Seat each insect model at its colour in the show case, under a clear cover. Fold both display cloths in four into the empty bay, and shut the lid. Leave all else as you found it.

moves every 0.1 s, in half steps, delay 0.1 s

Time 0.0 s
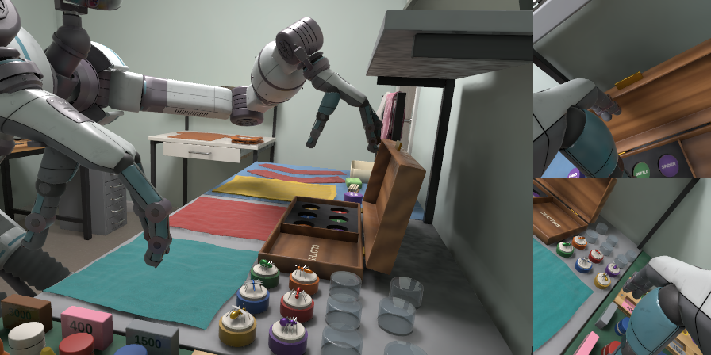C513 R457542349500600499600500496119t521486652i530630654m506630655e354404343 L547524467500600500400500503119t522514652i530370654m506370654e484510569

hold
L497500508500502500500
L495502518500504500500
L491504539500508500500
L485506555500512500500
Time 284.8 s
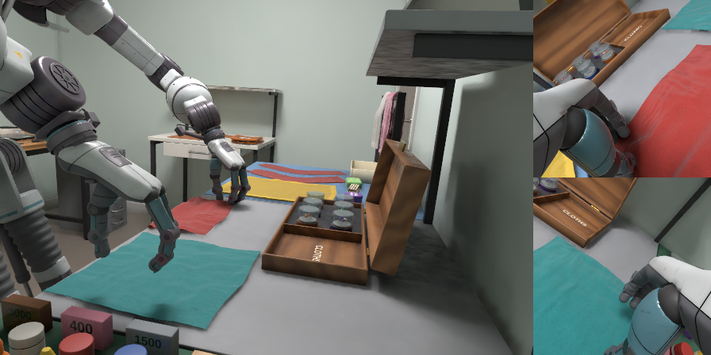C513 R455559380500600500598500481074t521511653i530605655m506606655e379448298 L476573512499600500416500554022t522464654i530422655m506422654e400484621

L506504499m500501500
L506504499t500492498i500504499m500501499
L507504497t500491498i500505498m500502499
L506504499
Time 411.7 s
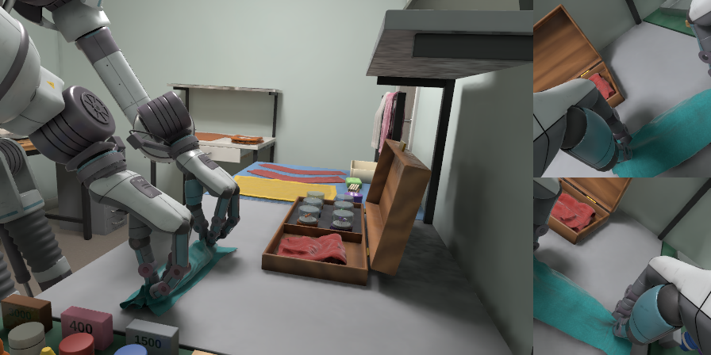C513 R467568376499600500598501481000t521549654i531565656m505563654e385452300 L478568424500600500404500527000t521453654i530437655m506438654e418537539

R496478499 L496478499
R496480502 L494480501
R496482502 L494482501
R496486502 L496486499
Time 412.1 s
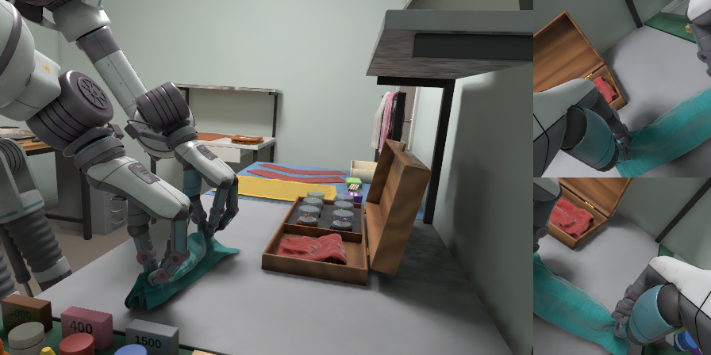C513 R466563376499600500598500481000t521549654i531565656m505563654e383450299 L477564424500600500404500527000t521453654i530437655m506438654e419536539

R497488501 L497488501
hold
hold
hold
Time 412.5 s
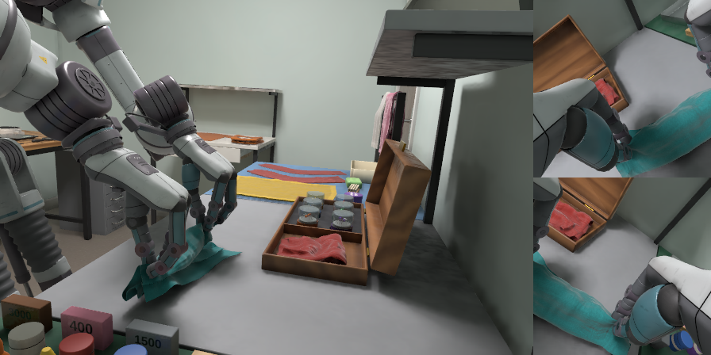C513 R465561376499600500598501481000t521549654i531565656m505563654e382449299 L476561424500600500404500527000t521453654i530437655m506438654e420536539

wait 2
R497498501 L498498499
R497494501 L498494499
R497486501499500497500 L496486499499500497500
R496482502 L494482501
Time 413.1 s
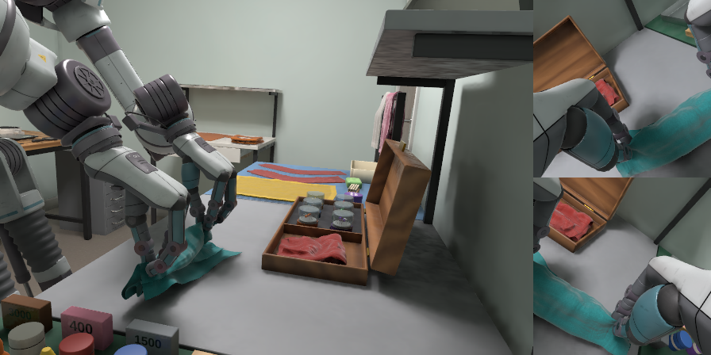C513 R465560377499600500598501481000t521549654i531565656m505563654e381449298 L476561424500600500404500527000t521453654i530437655m506438654e420536539

R493480503499500497500 L492480502499500497500
R493480500499500497500 L493480503499500497500
R493480500498500496500e491488496 L493480503499500497500
R493480503498500496500 L494480501499500497500
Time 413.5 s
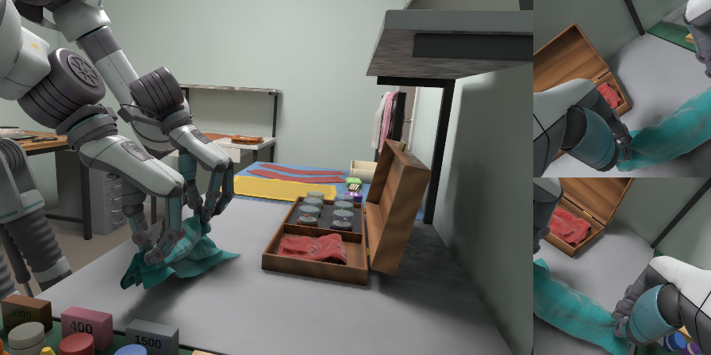C513 R464556377502600499598498481000t521549654i531565656m505563654e379448298 L475556425502600500404502527000t521453654i530437655m506438654e420536539

R495480504501500496500t502517494 L493480500499500497500
R496482502 L493480500499500497500e506496502
R496486499499500497500 L494486501499500497500e508496503
R497490501 L497490501
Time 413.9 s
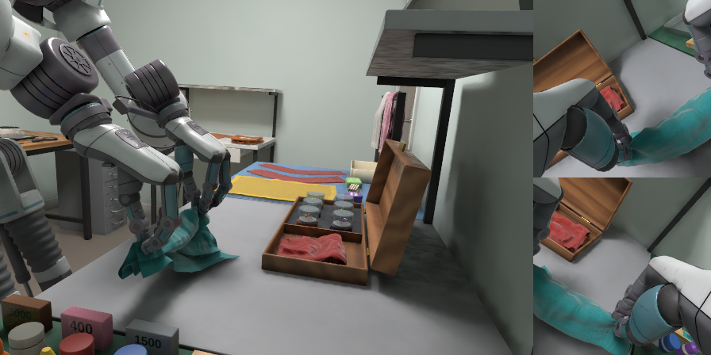C513 R463552377504600499598496481000t521549654i531565656m505563654e377446297 L474552425504600499404504527000t521453654i530437655m506438654e421536539

R497496501 L498496499
hold
hold
hold
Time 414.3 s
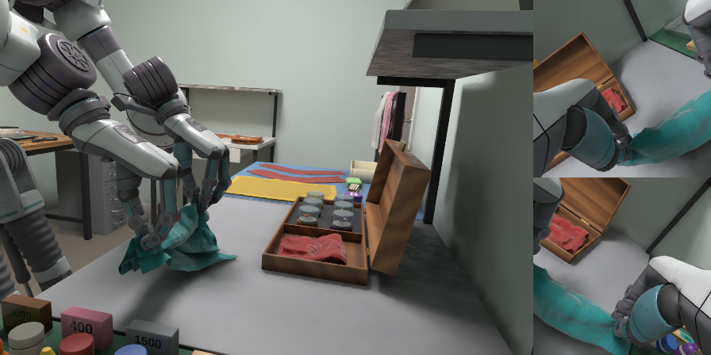C513 R463551377505600499598495481000t521549654i531565656m505563654e376446297 L473551425504600499404505527000t521453654i530437655m506438654e421535539

hold
L497498501
R498502499 L493496500499502497500
R496504499 L486492500
R496504499500498500500 L483490501499502497500
R496504499 L480488501498502499500
